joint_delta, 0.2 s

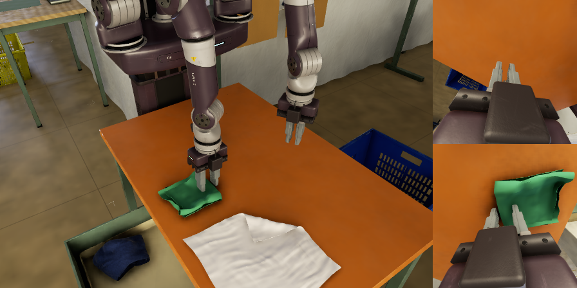R joints -10 51 32 90 -28 7 36, 407 -138 820, 1 -6 -100, 3 -100 6, 33. L joints -12 52 9 96 0 23 -49, 473 104 912, 0 0 -100, -87 -50 0, 15. Torso joints 805. Base. Camera 992 -461 1481, -67 41 -62, 54 84 -3

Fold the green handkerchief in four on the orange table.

R500512512478488498511500 L500501500499500501500500 B500500500
